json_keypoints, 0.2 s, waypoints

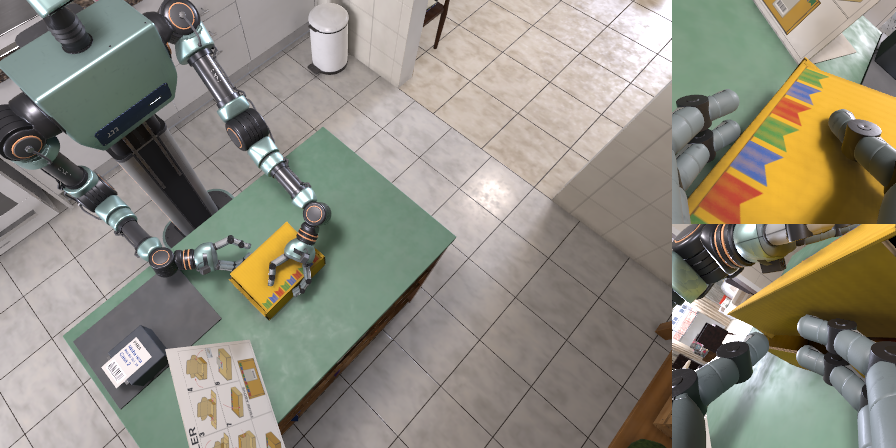R 512 -38 111, 60 79 -14, 46 -48 -74, 19, tips 0 -19 145, 12 17 146, -12 16 146. L 665 -33 92, 20 -86 -48, -81 -42 41, 61, tips 0 40 146, 12 -38 146, -12 -38 147. Base. Camera 1002 -160 1251, -28 30 -91, 74 67 -1
{"right": {"points": [440.3, -132.3, 127.5, 503.3, -28.4, 125.1, 521.2, -47.1, 96.4], "thumb": [0.0, -19.1, 145.3], "index": [11.5, 17.2, 146.3], "middle": [-11.5, 16.1, 146.1]}, "left": {"points": [640.8, 69.4, 149.7, 632.0, -50.0, 108.6, 697.5, -16.4, 75.9], "thumb": [0.0, 39.7, 145.8], "index": [11.5, -37.8, 146.4], "middle": [-11.5, -38.2, 146.7]}, "base": [0.0, 0.0, 0.000]}

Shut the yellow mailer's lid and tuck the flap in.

{"right": {"points": [442.7, -132.2, 128.3, 504.6, -27.1, 127.6, 524.8, -48.2, 95.3], "thumb": [0.0, -18.4, 145.6], "index": [11.5, 25.9, 148.2], "middle": [-11.5, 18.1, 146.1]}, "left": {"points": [639.3, 70.4, 145.7, 628.6, -48.7, 103.5, 696.0, -14.8, 70.8], "thumb": [0.0, 41.7, 145.6], "index": [11.5, -37.8, 146.3], "middle": [-11.5, -37.2, 146.8]}, "base": [0.1, 0.0, 0.000]}
